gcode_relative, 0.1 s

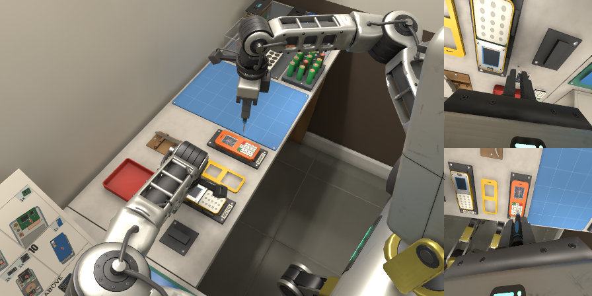R 478 -181 167, 0 0 -100, 53 -85 0, 16. L 483 73 40, 23 6 -97, -23 97 1, 11. Base. Camera 160 307 759, 38 -48 -79, -76 -65 3

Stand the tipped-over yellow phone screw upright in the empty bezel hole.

T1 G91 G1 X0.0 Y0.0 Z0.0 A0.0 B0.0 C0.0 S0.0
T2 G91 G1 X0.3 Y0.2 Z-1.6 A0.9 B-3.3 C0.7 S10.5
